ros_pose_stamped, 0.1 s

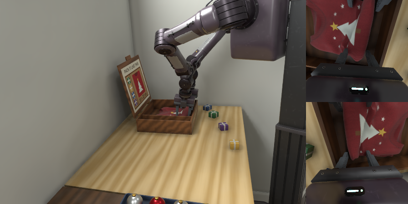R 532 -124 45, 7 14 -99, 88 46 13, 56. L 476 -11 46, 20 -6 -98, -85 -50 -14, 56. Base. Camera -350 1024 604, 68 -66 -33, -71 -70 -8
right_pose: {position: {x: 0.5325, y: -0.1243, z: 0.0449}, orientation: {x: -0.512, y: -0.855, z: -0.080, w: 0.005}}
right_gripper: {position: 0.0560}
left_pose: {position: {x: 0.4757, y: -0.0112, z: 0.0460}, orientation: {x: -0.860, y: 0.499, z: -0.101, w: 0.023}}
left_gripper: {position: 0.0563}
base: {forward: 0.0000, left: 0.0000, turn_left: 0.000}

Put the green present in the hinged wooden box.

right_pose: {position: {x: 0.5327, y: -0.1242, z: 0.0449}, orientation: {x: -0.512, y: -0.855, z: -0.080, w: 0.005}}
left_pose: {position: {x: 0.4756, y: -0.0112, z: 0.0460}, orientation: {x: -0.860, y: 0.500, z: -0.101, w: 0.023}}
